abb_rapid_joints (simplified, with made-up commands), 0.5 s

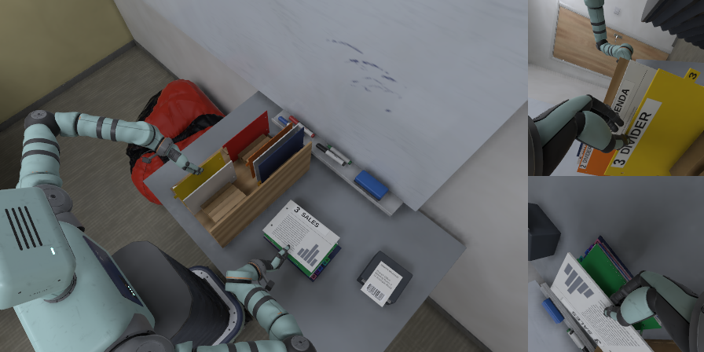R joints 63 53 -101 119 20 -93 -45, 481 -195 836, 100 5 5, 6 -13 -99, 0, tips 13 32 104, 17 43 106, 3 42 105. L joints 44 83 -57 117 144 -28 -88, 439 200 925, 40 -32 -86, 1 94 -34, 15, tips 12 -26 105, 18 -53 105, 3 -53 105. Torso joints 252. Base. Camera 308 -381 1872, 26 37 -89, 73 -68 -8
T_ROB_R: MoveAbsJ [63.0,53.3,-101.1,118.7,19.6,-92.6,-44.5], v10, fine, tool0;
T_ROB_R: g_MoveTo 0.0;
T_ROB_R: Set_thumb [13.2,31.7,103.9];
T_ROB_R: Set_index [17.4,42.5,105.5];
T_ROB_R: Set_middle [3.5,41.7,105.0];
T_ROB_L: MoveAbsJ [43.5,82.9,-56.8,116.5,143.9,-27.5,-88.0], v10, fine, tool0;
T_ROB_L: g_MoveTo 14.9;
T_ROB_L: Set_thumb [12.5,-25.6,104.8];
T_ROB_L: Set_index [17.6,-52.8,105.4];
T_ROB_L: Set_middle [3.1,-53.3,105.1];
Set_torso [252.1];
Set_base [0.0,0.0,0.0];

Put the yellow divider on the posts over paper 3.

T_ROB_R: MoveAbsJ [63.0,52.7,-101.3,118.1,21.0,-93.6,-45.8], v10, fine, tool0;
T_ROB_R: Set_thumb [15.5,61.0,88.8];
T_ROB_R: Set_index [15.7,22.2,94.8];
T_ROB_R: Set_middle [4.1,32.5,99.4];
T_ROB_L: MoveAbsJ [42.0,80.5,-57.4,115.3,141.9,-26.3,-89.1], v40, fine, tool0;
T_ROB_L: g_MoveTo 15.0;
T_ROB_L: Set_thumb [12.8,-25.2,104.9];
T_ROB_L: Set_index [17.5,-52.9,105.3];
T_ROB_L: Set_middle [3.1,-53.4,105.1];
